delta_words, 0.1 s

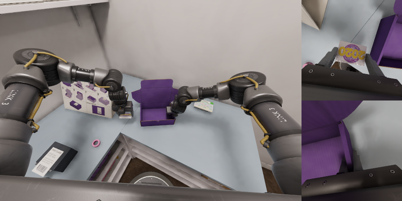R 158 640 448, -2 92 40, 100 0 6, 9. L -165 558 378, 0 100 7, 100 0 0, 77. Base. Head 3 48. Camera 662, 0 74 67, 100 0 0

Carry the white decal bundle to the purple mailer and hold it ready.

R right 23 down 2 near 6 tipaway 1 cw 2 close 9 L right 18 away 6 cw 2 close 10 B500500516
